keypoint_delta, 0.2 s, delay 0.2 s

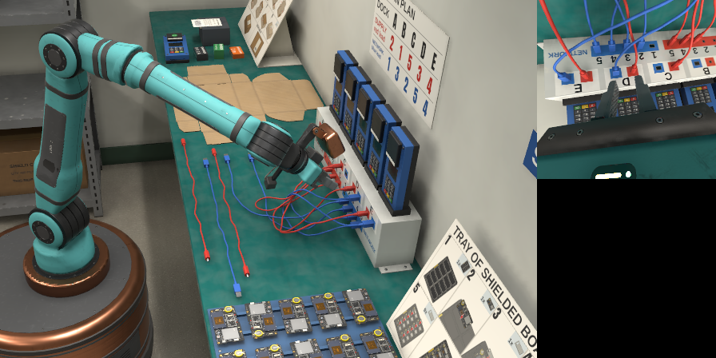R 177 942 1347, 67 67 33, -45 1 89, 27. Base. Camera 1098, 2 57 82, 100 -3 0

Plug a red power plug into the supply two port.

R440505560476501558451500540 B500500500
